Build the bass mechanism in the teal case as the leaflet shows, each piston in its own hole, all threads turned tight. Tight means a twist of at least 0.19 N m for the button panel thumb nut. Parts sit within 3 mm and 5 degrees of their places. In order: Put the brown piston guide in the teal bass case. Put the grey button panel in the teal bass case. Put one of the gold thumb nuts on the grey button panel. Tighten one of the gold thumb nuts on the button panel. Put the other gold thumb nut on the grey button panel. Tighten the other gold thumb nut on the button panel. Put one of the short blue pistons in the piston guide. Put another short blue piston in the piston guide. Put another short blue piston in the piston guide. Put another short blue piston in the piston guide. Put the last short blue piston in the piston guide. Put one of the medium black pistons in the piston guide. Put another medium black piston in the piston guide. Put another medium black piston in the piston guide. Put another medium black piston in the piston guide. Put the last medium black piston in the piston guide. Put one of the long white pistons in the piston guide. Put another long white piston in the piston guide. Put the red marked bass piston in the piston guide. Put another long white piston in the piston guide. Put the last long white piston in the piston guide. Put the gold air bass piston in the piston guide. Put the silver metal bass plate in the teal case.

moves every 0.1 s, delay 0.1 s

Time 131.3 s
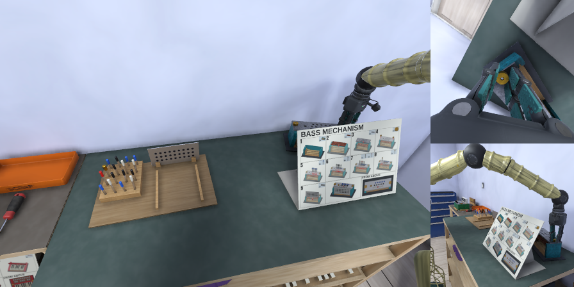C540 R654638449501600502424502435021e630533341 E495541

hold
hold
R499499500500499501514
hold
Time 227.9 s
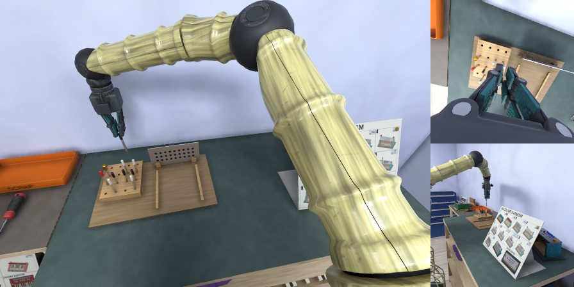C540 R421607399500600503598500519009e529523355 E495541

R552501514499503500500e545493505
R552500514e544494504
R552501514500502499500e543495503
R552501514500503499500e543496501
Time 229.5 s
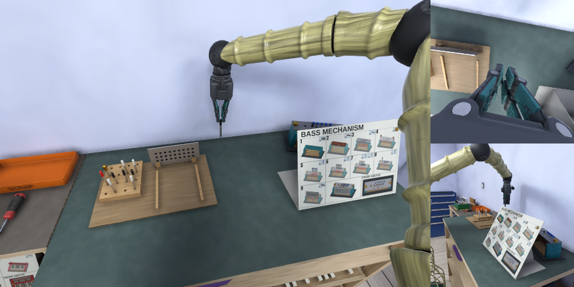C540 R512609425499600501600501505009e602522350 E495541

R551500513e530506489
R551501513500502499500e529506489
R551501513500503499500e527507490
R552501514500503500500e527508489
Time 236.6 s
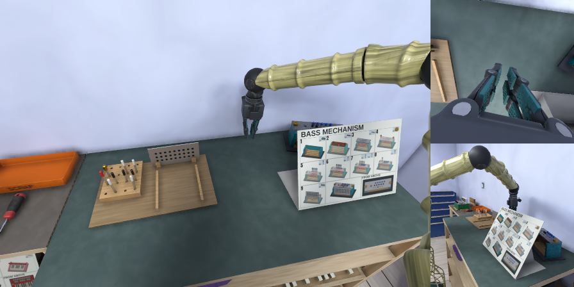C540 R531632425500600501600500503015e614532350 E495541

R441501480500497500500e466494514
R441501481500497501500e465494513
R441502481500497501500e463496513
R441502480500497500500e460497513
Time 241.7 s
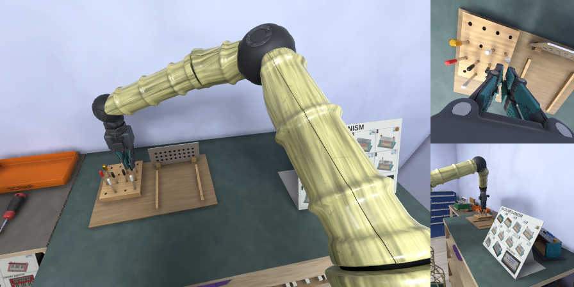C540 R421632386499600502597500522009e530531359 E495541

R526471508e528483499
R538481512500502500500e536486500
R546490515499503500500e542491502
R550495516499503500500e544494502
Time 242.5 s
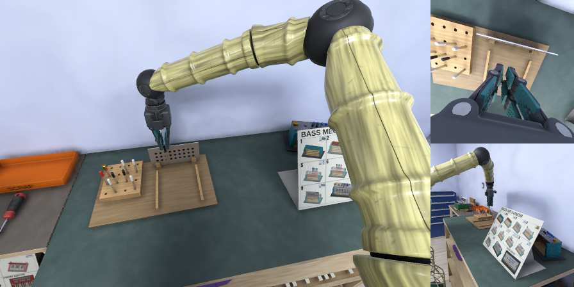C540 R459622399499600502599500516009e565523359 E495541

R551496516499502500500e542497495
R551496516499503499500e540499494
R550497516500503499500e540500492
R550497516500502500500e538500491
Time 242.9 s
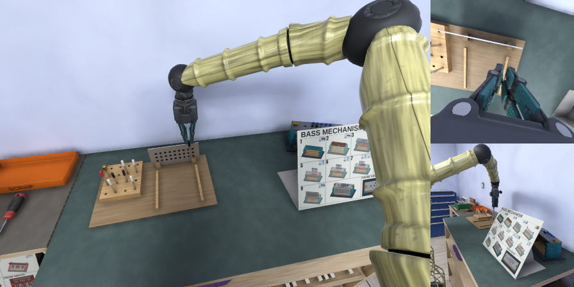C540 R481620406499600502599501512009e583523357 E495541

R551496516499502500500e537501491
R551496516499503499500e536502490
R550497516500503499500e535503489
R550497516500502499500e534503488
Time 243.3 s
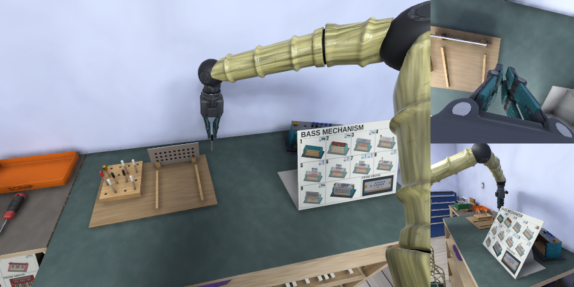C540 R503619414499600501600501508009e600524352 E495541

R550496516500502499500e532503488
R551496516500503500500e531504488
R550497516500503500500e530505487
R550497515e528506488
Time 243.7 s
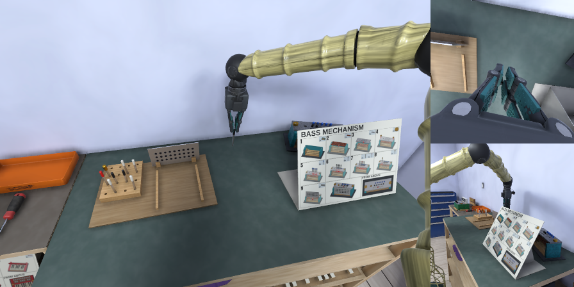C540 R523618420499600501600501505009e611525348 E495541

R550496515500502499500e526506488
R550495516500503499500e524505488
R549497516500503500500e522506489
R550497516500502500500e521506489
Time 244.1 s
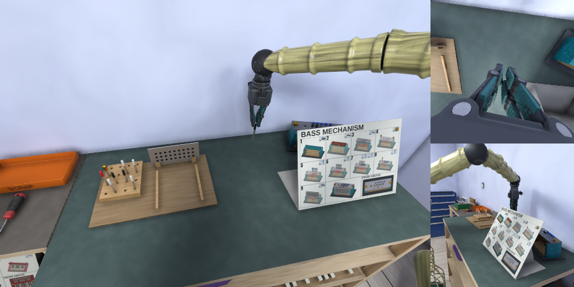C540 R548616429499600501600501501009e625529342 E495541

R551496515500502499500e520507489
R550496515500503499500e517507490
R549496516e515507491
R549496516500502500500e514507492
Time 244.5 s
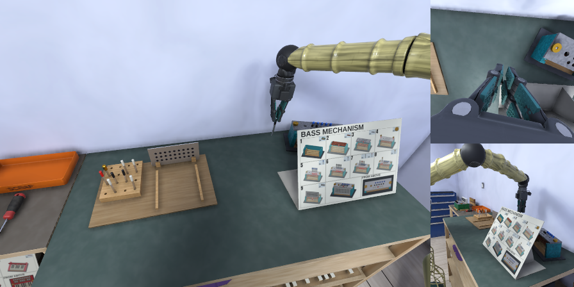C540 R570614436499600500600501498009e634532337 E495541

R549496516500503500500e512507494
R550497515e511507495
R549497515500502499500e509507496
R549496515500503499500e507508497
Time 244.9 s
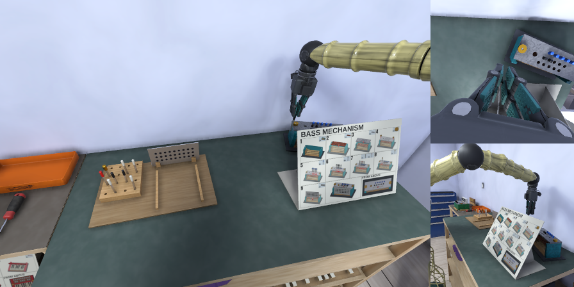C540 R592613443499600500600501494009e639536335 E495541

R549496515e505508499
R549496516500502500500e503508501
R549496516500503500500e501508502
R544497514e499508504
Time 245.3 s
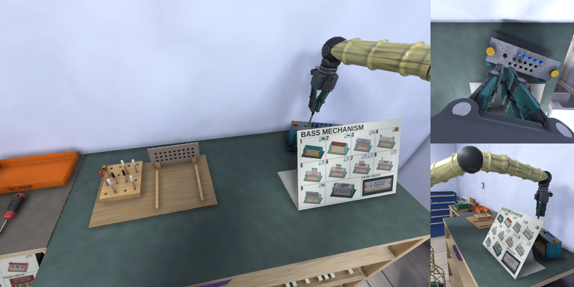C540 R615612451498600499599502490009e640539335 E495541

R538497512501502499500e499507503
R527497509
R516498505500501499500
R506499502
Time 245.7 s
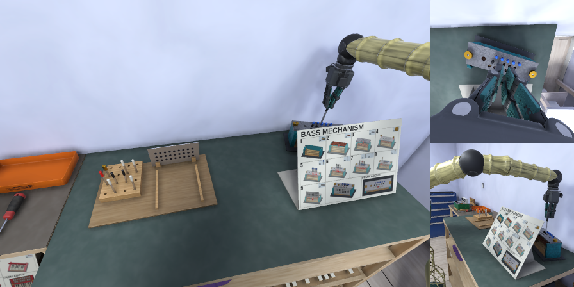C540 R628611455498600499599502488009e639542337 E495541

hold
hold
hold
hold
hold
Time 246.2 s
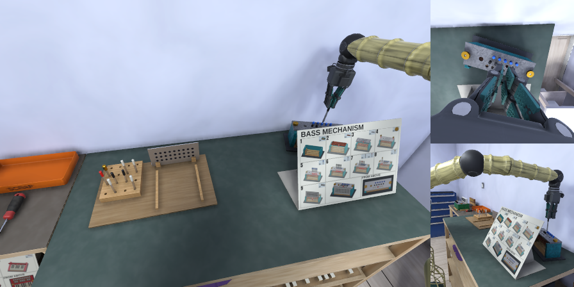C540 R628611455499600499599501488009e639542337 E495541

R498498500
R497498500
hold
hold
hold
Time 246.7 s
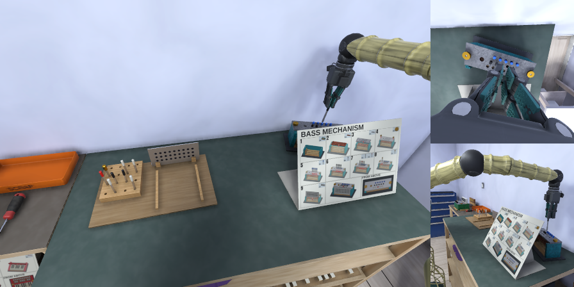C540 R628611455499600499599501488009e639541337 E495541

R500503499
R500508499500500499500
R500514499
R499518500
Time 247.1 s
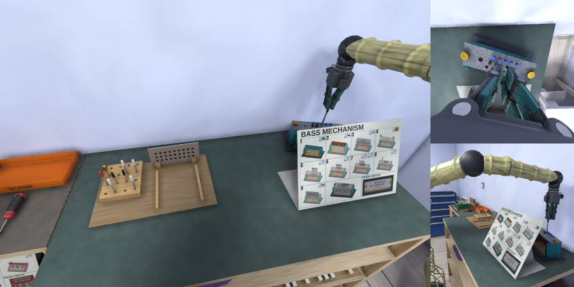C540 R628614455500600499599500488009e639543337 E495541

R499522500
R499523499e502510502
R500523499e503513502
R500522499
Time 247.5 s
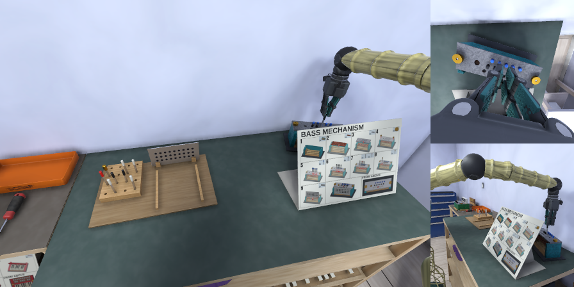C540 R628623455500600499599500488009e639546338 E495541

R500522500
R499520500
R499514499
R499509499
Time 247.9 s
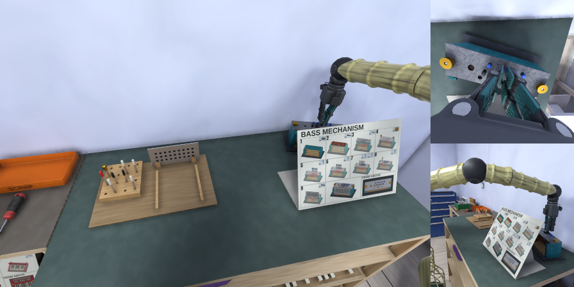C540 R628633455500600499599500488009e639550339 E495541

R499504499
R499501499500500499506
hold
R499499500500500500500
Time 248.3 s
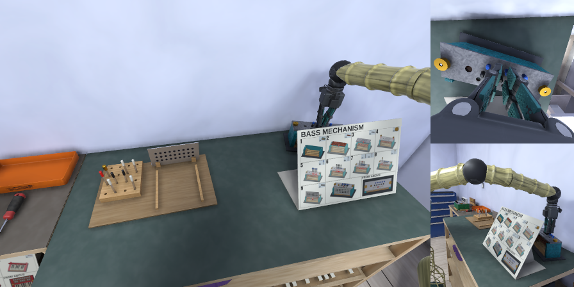C540 R628635455500600499599499488015e639551339 E495541

hold
hold
hold
hold
hold
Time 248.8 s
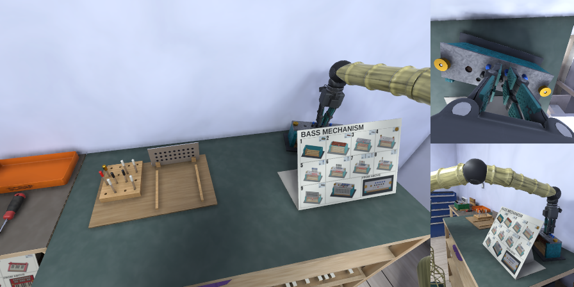C540 R628635455500600499599500488015e639551340 E495541

hold
R495494498
R489489496
R476487492500499500500e503491495
R462488488500498500500e503490495
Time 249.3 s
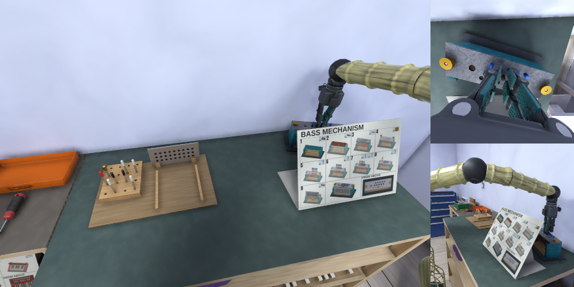C540 R624632454500600499599500488015e640548338 E495541

R449493485500497500500e500488496
R441499482500497500500e497488498
R438501481500497500500e494489501
R437501481e491490504
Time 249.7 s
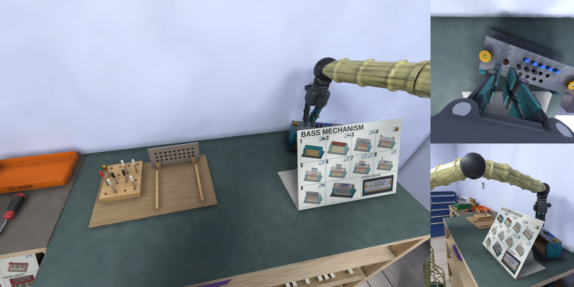C540 R602630447501600500600499492015e639543337 E495541

R437501481500498501500e488490507
R437502481500497501500e485489508
R438502481500497500500e483491510
R437501481500497500500e480492512
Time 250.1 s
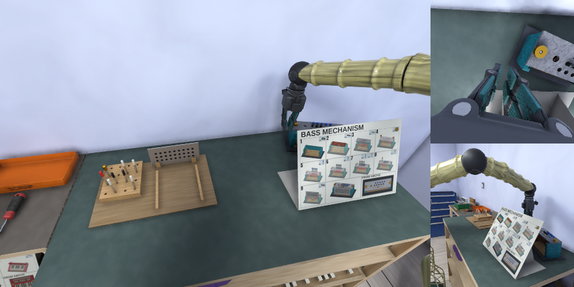C540 R574631438500600501600500496015e632538341 E495541

R437501481499497501500e478493513
R437501481499497501500e475493514
R437501481500497501500e473492514
R437502480500497500500e471492514
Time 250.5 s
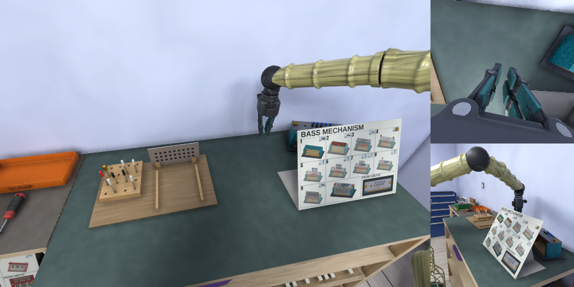C540 R551632431500600500600500500015e624535345 E495541

R438502481500497500500e469494515
R437501481500497501500e466494515
R437501481500497501500e464494515
R438501481500497500500e462496515
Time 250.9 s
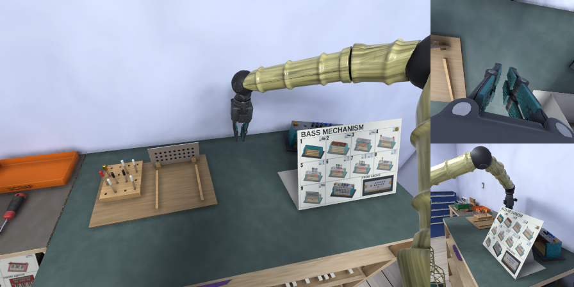C540 R520632420500600501600500505015e606531353 E495541

R437502481500497500500e459497514
R436502481501497501500e458498513
R437502481501497501500e457498512
R439501480500497501500e455499511
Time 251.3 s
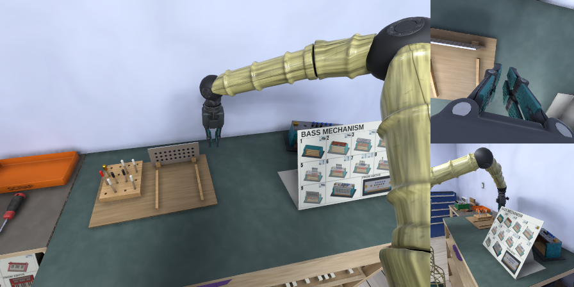C540 R496633413500600501600500509015e592530358 E495541

R438501480500498501500e453500509
R438502481500498500500e451502508
R437502481500497500500e450503506
R437502481501497501500e450503504
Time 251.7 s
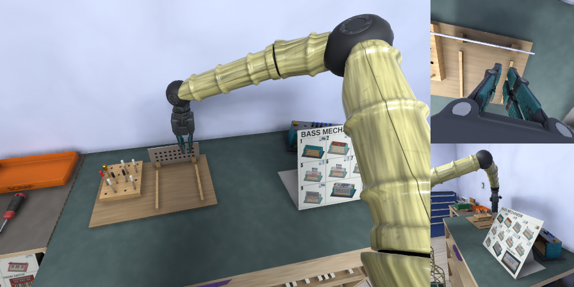C540 R469634404500600501599500513015e570530362 E495541

R438501481501497501500e450505502
R438500481500497501500e449506500
R438502481500497501500e448509499
R439502481501497500500e448508496
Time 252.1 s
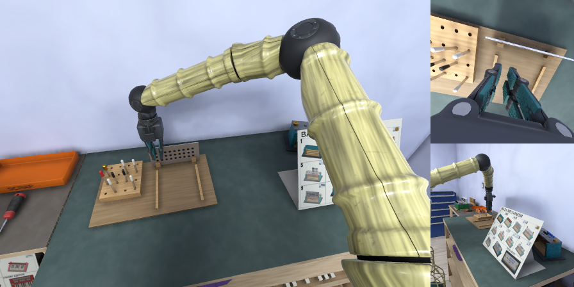C540 R438635394500600501598500518015e541533362 E495541

R445502482501497500500e453508494
R454500485501498501500e461508494
R468500490e474507496
R482500495500499501500
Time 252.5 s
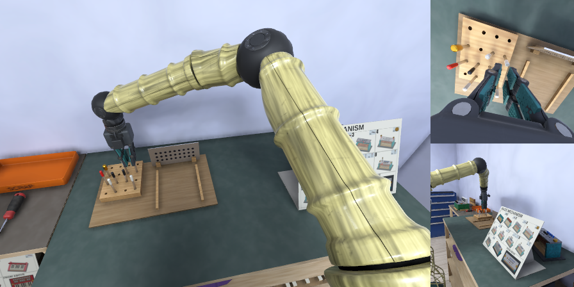C540 R416635387500600502598500521015e524537359 E495541

R492501498
R498500499
hold
hold
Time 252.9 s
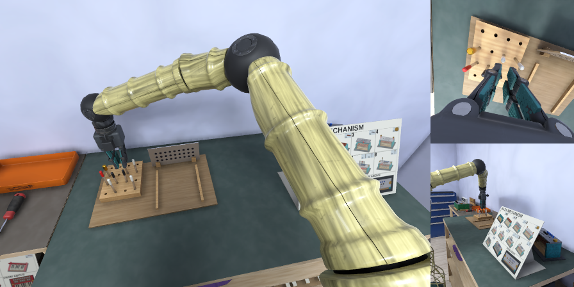C540 R412636386499600502597500522015e522537359 E495541

hold
hold
R501500500
hold
R501500500
